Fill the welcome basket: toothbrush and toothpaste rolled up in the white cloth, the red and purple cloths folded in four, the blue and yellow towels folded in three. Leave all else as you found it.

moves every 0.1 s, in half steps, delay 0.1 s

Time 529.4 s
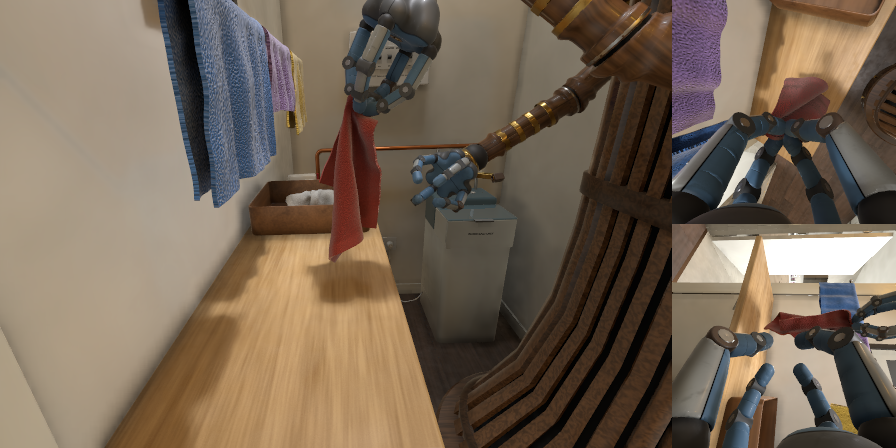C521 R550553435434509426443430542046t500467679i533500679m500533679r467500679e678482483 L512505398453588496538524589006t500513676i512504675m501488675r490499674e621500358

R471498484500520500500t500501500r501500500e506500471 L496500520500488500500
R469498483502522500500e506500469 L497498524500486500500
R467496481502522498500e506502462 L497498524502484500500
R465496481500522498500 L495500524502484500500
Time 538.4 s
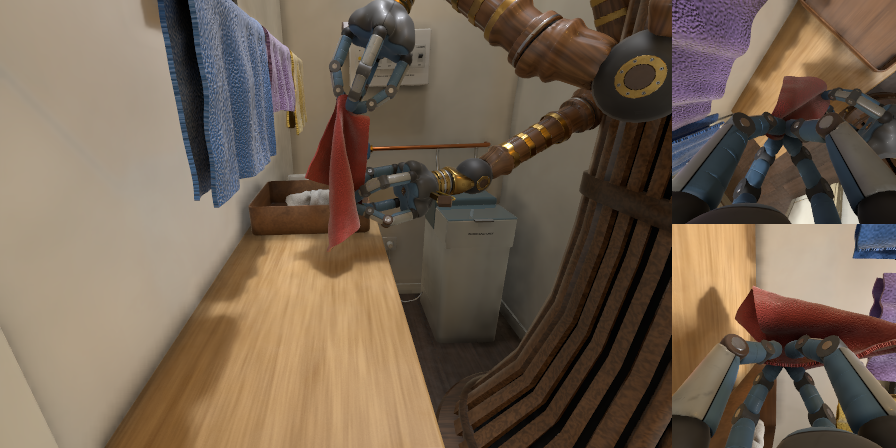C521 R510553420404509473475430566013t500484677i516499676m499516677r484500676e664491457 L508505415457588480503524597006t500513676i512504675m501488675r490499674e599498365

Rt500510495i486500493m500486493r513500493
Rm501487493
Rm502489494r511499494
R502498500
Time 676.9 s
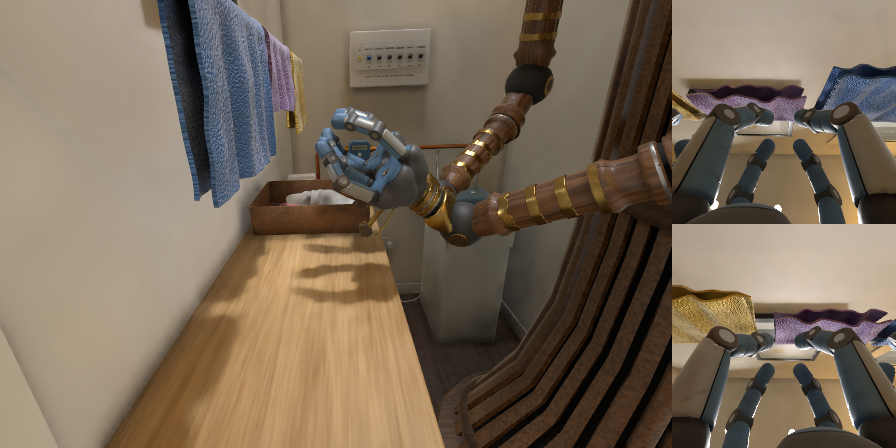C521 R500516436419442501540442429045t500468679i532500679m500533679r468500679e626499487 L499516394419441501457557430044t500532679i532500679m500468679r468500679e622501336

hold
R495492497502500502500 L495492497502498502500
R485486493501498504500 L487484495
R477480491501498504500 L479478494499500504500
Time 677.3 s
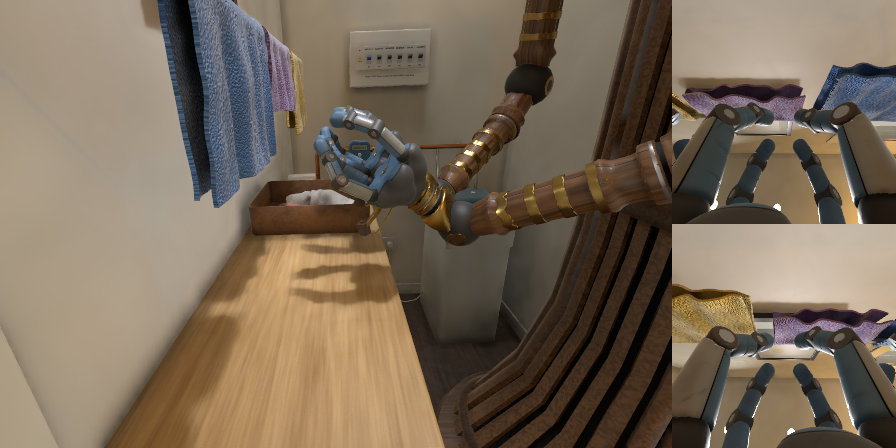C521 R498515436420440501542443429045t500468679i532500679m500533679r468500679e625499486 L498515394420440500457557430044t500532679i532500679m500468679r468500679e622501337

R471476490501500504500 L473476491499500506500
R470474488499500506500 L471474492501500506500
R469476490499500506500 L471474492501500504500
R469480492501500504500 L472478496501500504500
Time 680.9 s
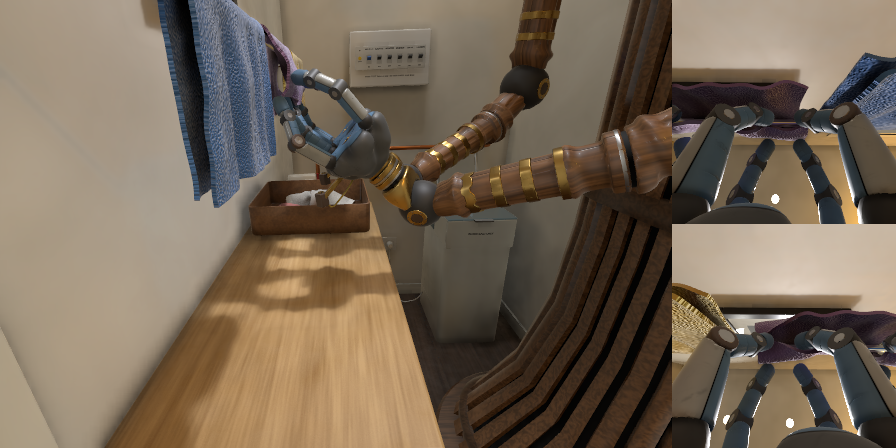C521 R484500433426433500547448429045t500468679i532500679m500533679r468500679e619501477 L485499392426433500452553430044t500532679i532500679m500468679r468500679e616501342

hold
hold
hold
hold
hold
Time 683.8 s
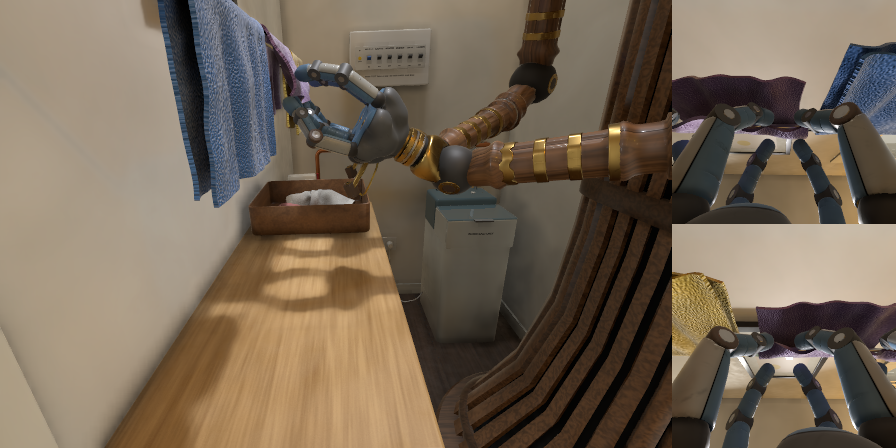C521 R489500433412453501533438429045t500468679i532500679m500533679r468500679e630498490 L488499392412453501466562430044t500532679i532500679m500468679r468500679e628500331

hold
hold
hold
hold
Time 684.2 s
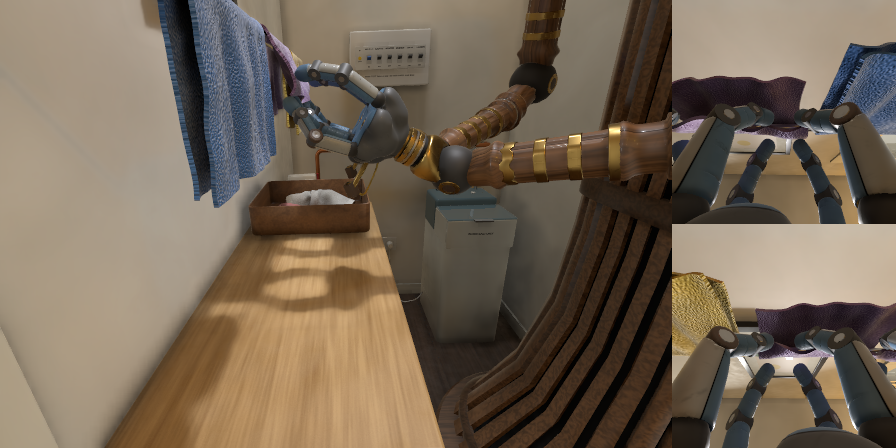C521 R489500433412453501533438429045t500468679i532500679m500533679r468500679e630498490 L488499392412453501466562430044t500532679i532500679m500468679r468500679e628500331

hold
hold
hold
hold
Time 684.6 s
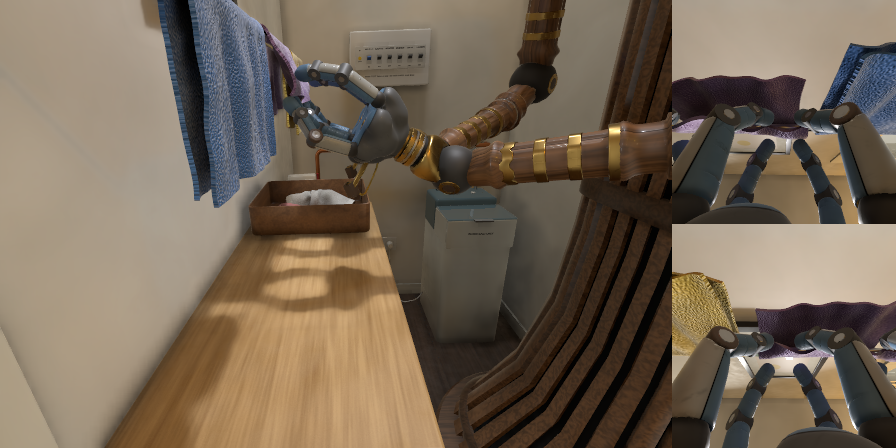C521 R489500433412453501533438429045t500468679i532500679m500533679r468500679e630498490 L488499392412453501466562430044t500532679i532500679m500468679r468500679e628500331

hold
hold
hold
hold
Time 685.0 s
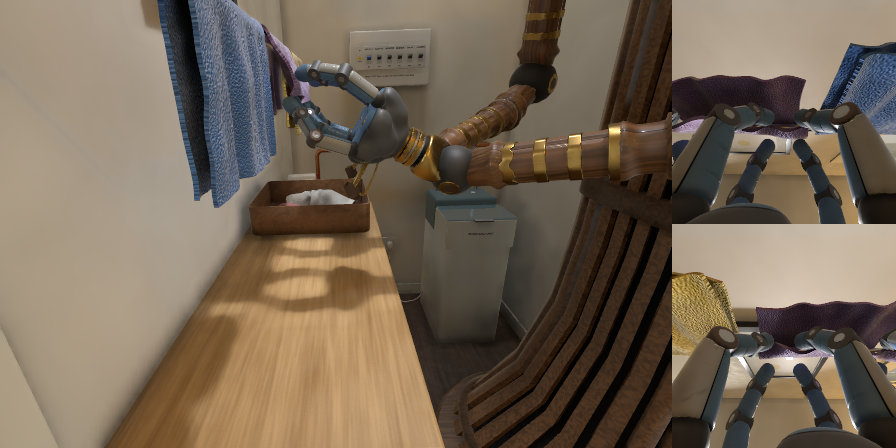C521 R489500433412453501533438429045t500468679i532500679m500533679r468500679e630498490 L488499392412453501466562430044t500532679i532500679m500468679r468500679e628500331

hold
hold
hold
R502500500499502506500 L502500498501498506500
R502502500497502514500 L502504498499498514500
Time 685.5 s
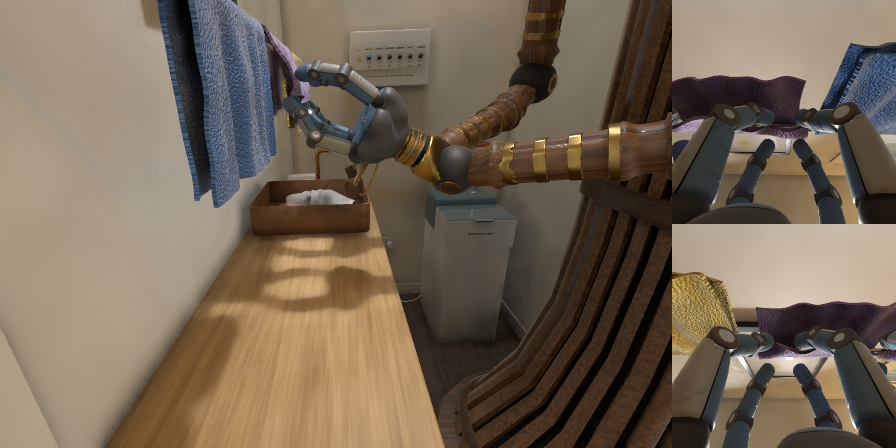C521 R489500433412452501533438429045t500468679i532500679m500533679r468500679e630498489 L488499392412452501465562430044t500532679i532500679m500468679r468500679e628500332

R500504500498504520500 L502506500500500520500
R498504498497506524500 L502506500502500523500
R499504496497504526500 L500504500501500525500
R500504498497504526500 L502504500499500526500
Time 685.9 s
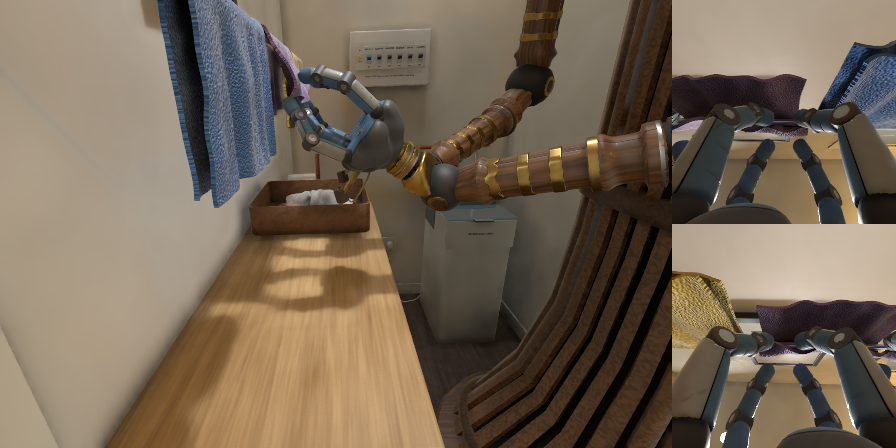C521 R489501433423437505542444429045t500468679i532500679m500533679r468500679e622500481 L488500392422437500455555430044t500532679i532500679m500468679r468500679e621501337

R502502500497504526500 L502504498499500526500
R502500498497502524500t500501500i499500500 L502502498499500524500t500499500i499500500m500501500r501500500
R500500498498500522500m500499500r501500500 L500500500500500522500
R500500500500500520500 L498500500500500518500
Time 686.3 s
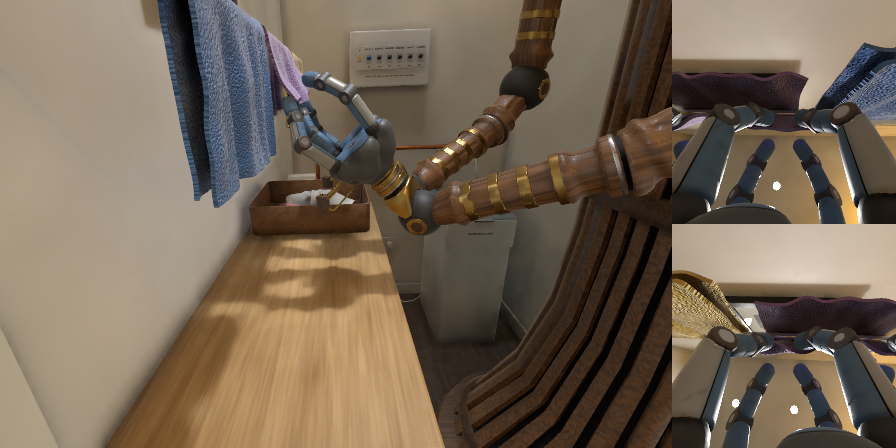C521 R489501433435424507551451429045t500468679i532500679m500533679r468500679e614501469 L488500391435424501445545430043t500531679i531500679m500469679r469500679e612501346

R500498500 L500498500502500511500
L502498500501500504500
hold
hold
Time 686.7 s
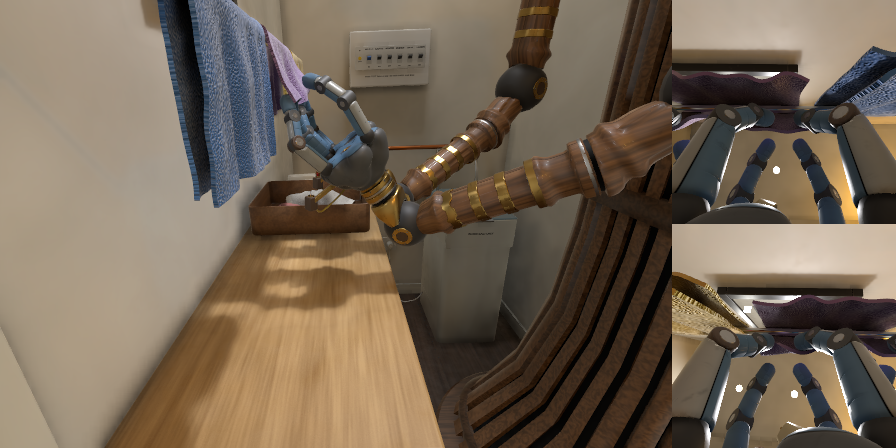C521 R489501433439421507553453429044t500469679i531500679m500532679r468500679e612501466 L488500392439420500443543430042t500531679i531500679m500469679r469500679e609501349

hold
hold
hold
hold
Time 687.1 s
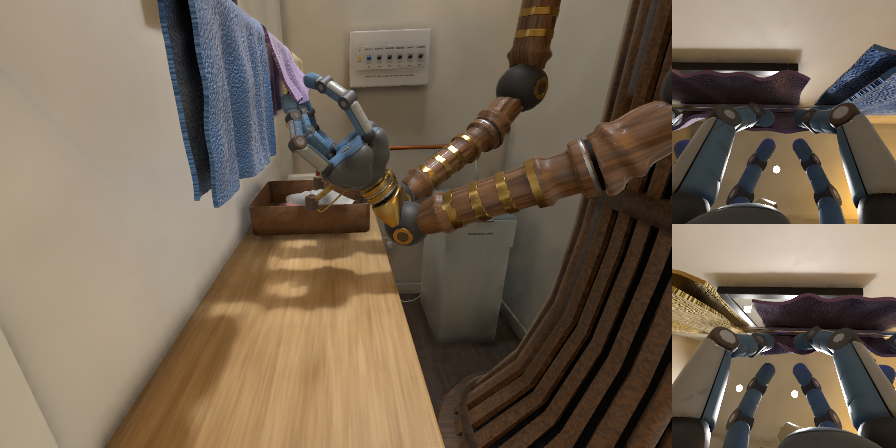C521 R489501433439421507553453429044t500469679i531500679m500532679r468500679e612501466 L488500392439421500443543430042t500531679i531500679m500469679r469500679e609501349

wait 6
L502498498
hold
hold
hold
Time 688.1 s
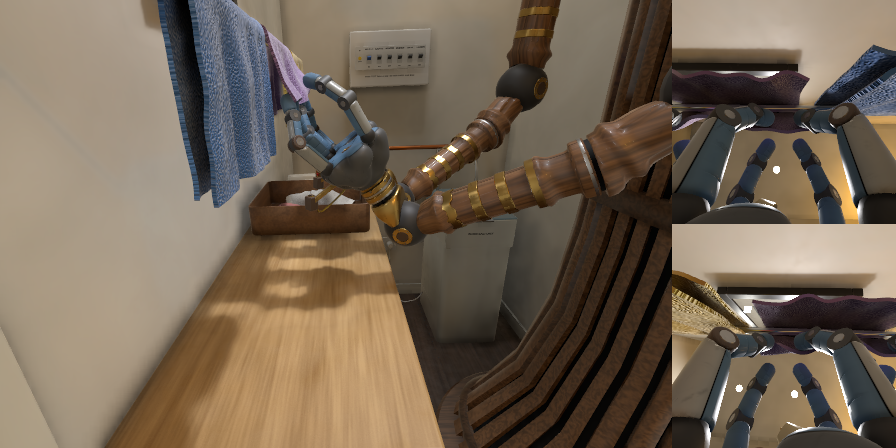C521 R489501433439421507553453429044t500469679i531500679m500532679r468500679e612501466 L488500391439421500443543430042t500531679i531500679m500469679r469500679e609501349

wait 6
Re498500487
hold
Re499500485
Re499500485
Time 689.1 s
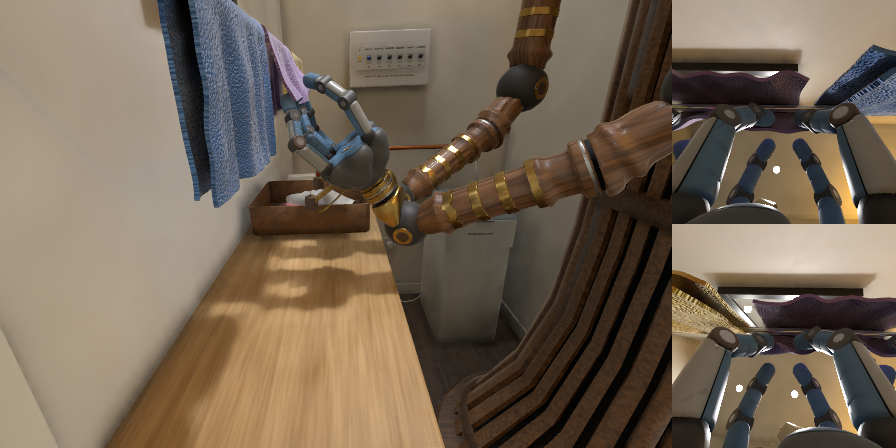C521 R489501433439421507553453429044t500469679i531500679m500532679r468500679e612501466 L488500391439421500443543430042t500531679i531500679m500469679r469500679e609501349

Re499500485
Re501500484
hold
hold
hold
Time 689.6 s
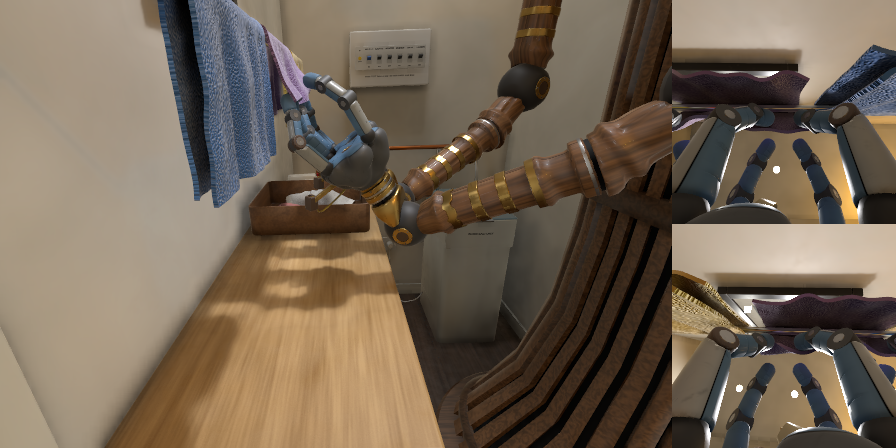C521 R489501433439421507553453429044t500469679i531500679m500532679r468500679e612501465 L488500391439421500443543430042t500531679i531500679m500469679r469500679e609501349

hold
Rt500501500i499500500m500499500r501500500
R502500498500500508500 L502498502501500506500
R498500500499500516500 L500498502501500515500t500499500e454496515
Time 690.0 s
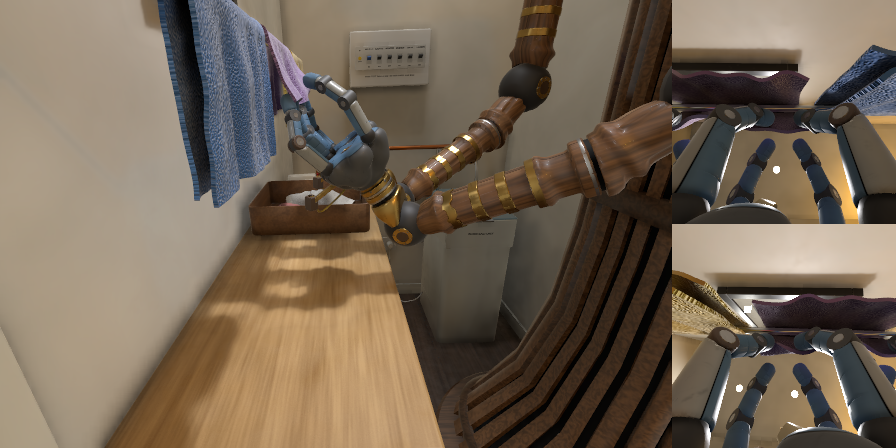C521 R489501433441419507554455429042t500469679i531500679m500531679r469500679e611501463 L488500392441419500442542430042t500531679i531500679m500469679r469500679e608501350

R495498497499500516500m500499500 L496500499499500516500
R497496495500500512500e457494491 L495500495498498518500
R498496498500500510500 L495498493498500520500
R499498506500500510500e453494509 L494498491498500522500
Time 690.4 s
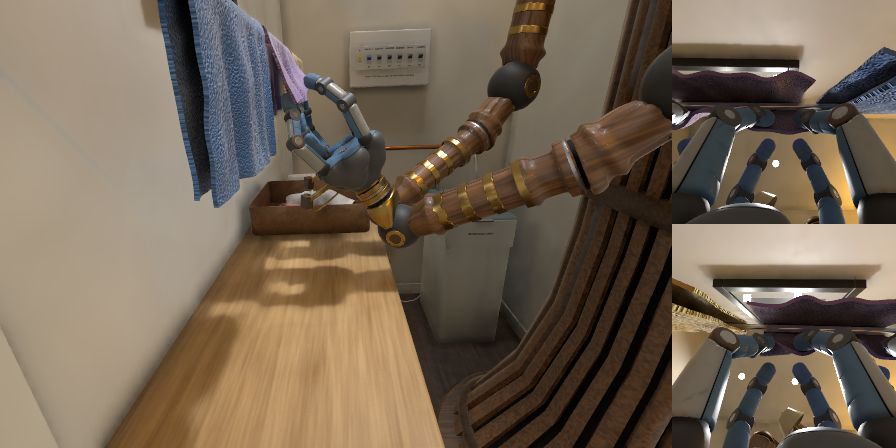C521 R488500432449414507558459429041t500469679i531500679m500530679r469500679e603500460 L488500393445416499440540431042t500530679i531500679m500469679r469500679e603500352

R494498507500500510500 L493500486496500522500
R494498507502500511500t500501500i499500500m500499500r501500500 L491498486496500518500
R493494505t500505498i493500497m500494497r506500497 L490496488t500495498i493500497m500507497r507500497
R494492501t500509496i487500495m500488495r512500495 L495494497499500504500t500491496i487500494m500513494r513500494
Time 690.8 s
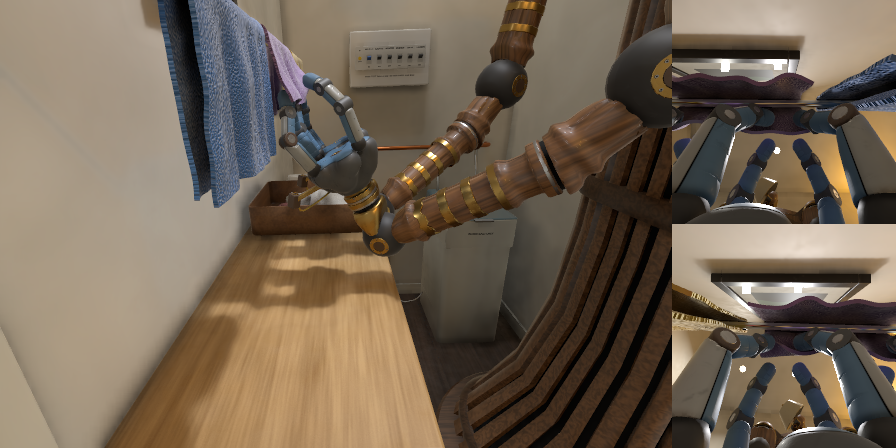C521 R487500433453412507560463429038t500471679i529500678m500529678r471500678e596499461 L486499391453412500437534430039t500529678i529500678m500471678r471500678e593499352

R498488498t500512494i483500492m500483492r517500492 L500490500t500488495i483500492m500517492r517500492
R500486500t500497502i504500503m500505503r495500503 L500486500
R498488500t500494503i507500504m500508504r492500504 L498488500i493500497m500507497r507500497
R498492500t500498501i501500501m500502501r498500501 L496492499i497499500m500503500r502500500
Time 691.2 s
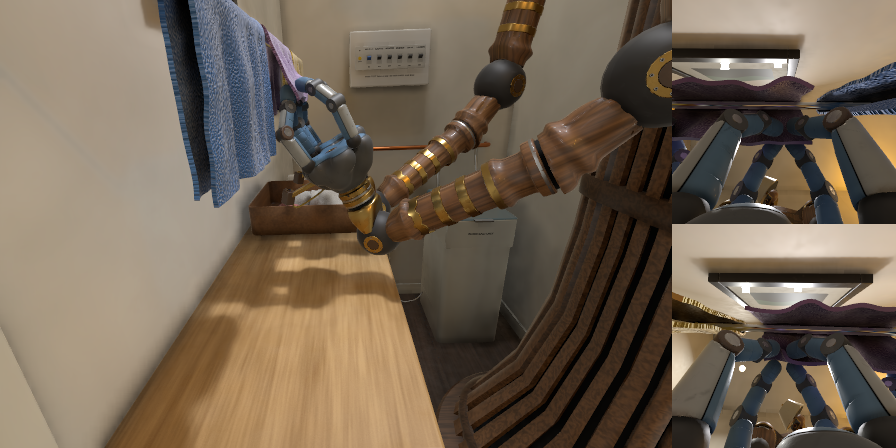C521 R486498433453412507560463429032t500474678i524500678m500526677r474500677e596499461 L485497392453412500437533430013t500518674i515501672m499485672r486500671e593499352

R498496500t500508497i489500495m500489495r511500495 Lt500499500i499499500m501501500r500500501
Rt500508496i488500494 Lt500500501i500499501m501500501r498500502
Rt500505498i493500497m500493497r507500497 Lt500501502i502499502m501498502r496500503
Rt500500501i499500500m500499500r501500500 Lt500503502i504499503m501496503r495500504
